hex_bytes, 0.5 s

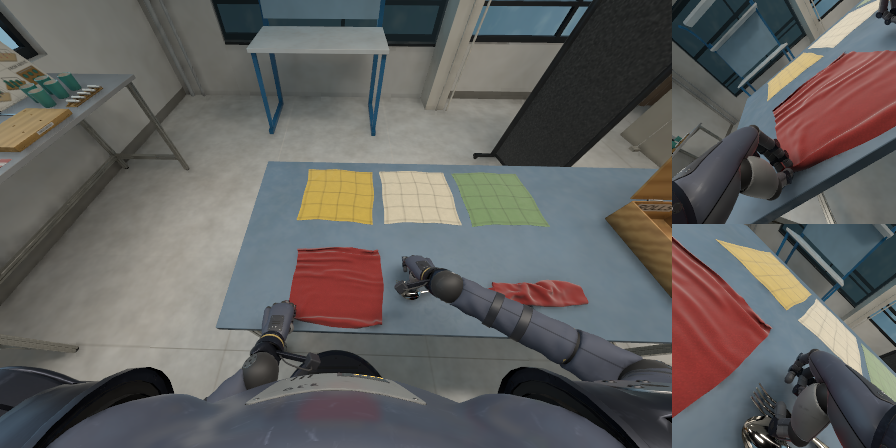R 234 703 287, 0 100 0, -11 0 99, 16, tips 18 25 107, 17 69 108, 6 43 74, -10 40 66, -22 39 60. L -132 697 160, 0 98 21, -2 21 -98, 0, tips 15 -43 122, 21 -56 125, 4 -55 124, -13 -52 122, -28 -54 109. Base. Head 0 54. Camera 716, 0 81 58, 100 0 0

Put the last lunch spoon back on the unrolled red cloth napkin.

7316F077E800800800D7A7FF80F7FF8007F17FF800800800800800800800800800800800800800800800FFE800800800800800800800800800800800800800800800800800800800800
